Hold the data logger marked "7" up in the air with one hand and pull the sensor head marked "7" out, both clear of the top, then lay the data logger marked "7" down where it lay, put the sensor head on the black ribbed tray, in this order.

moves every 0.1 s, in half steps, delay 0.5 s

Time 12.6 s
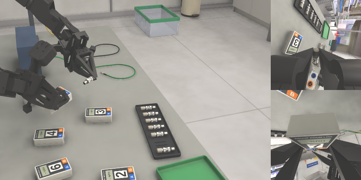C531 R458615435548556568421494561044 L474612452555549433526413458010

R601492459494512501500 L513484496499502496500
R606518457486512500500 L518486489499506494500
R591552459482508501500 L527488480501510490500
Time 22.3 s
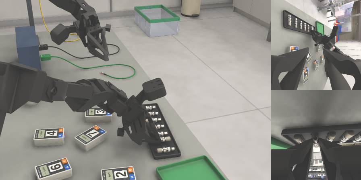C531 R522636416568572511480504598016 L482600461548547426502415447030

R509430507511502496500
R507410507
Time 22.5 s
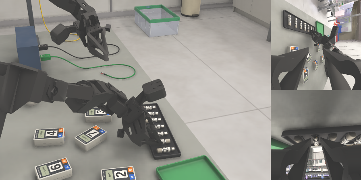C531 R522637416568572511480504598019 L482600461548547426502415447030

R500384500511500496500
R490364488
R478360470
R467370451509500497521
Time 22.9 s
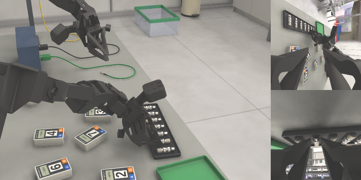C531 R522637415568572511480504598019 L482600461548547426502415447030

R465394448
R468416455
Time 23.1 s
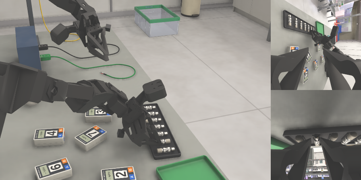C531 R522635415568572510480505598019 L482600461548547426502415447030

R478436470
hold
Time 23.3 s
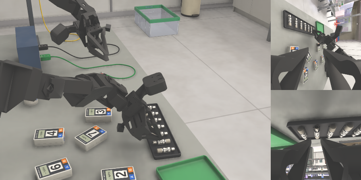C531 R521628414568572511480504598019 L482600461548547426502415447030

hold
hold
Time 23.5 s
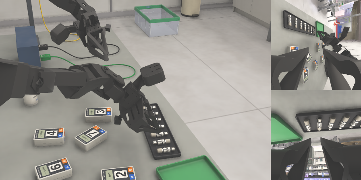C531 R519621410568572511480504598028 L482600461548547426502415447030

hold
hold
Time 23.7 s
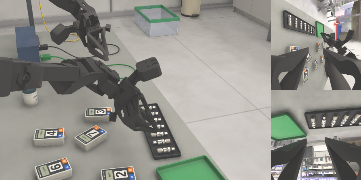C531 R517618406568572511480504598040 L482600461548547426502415447030

hold
hold
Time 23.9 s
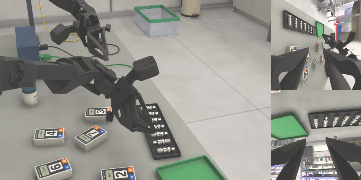C531 R516617405568572511480504598040 L482600461548547426502415447030

hold
hold
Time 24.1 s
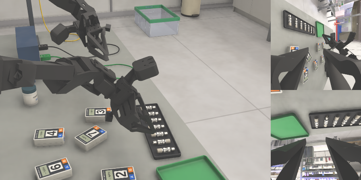C531 R516617405568572511480504598040 L482600461548547426502415447030

hold
hold
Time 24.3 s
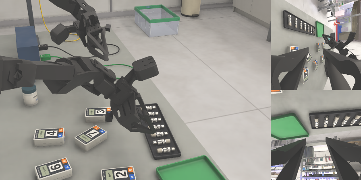C531 R516617405568572511480504598040 L482600461548547426502415447030

hold
hold
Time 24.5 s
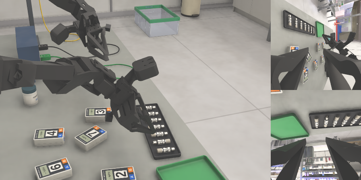C531 R516617405568572511480504598040 L482600461548547426502415447030

hold
hold
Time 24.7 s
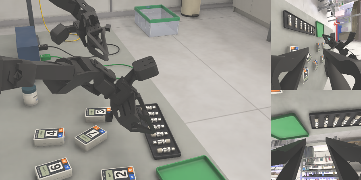C531 R516617405568572511480504598040 L482600461548547426502415447030

done
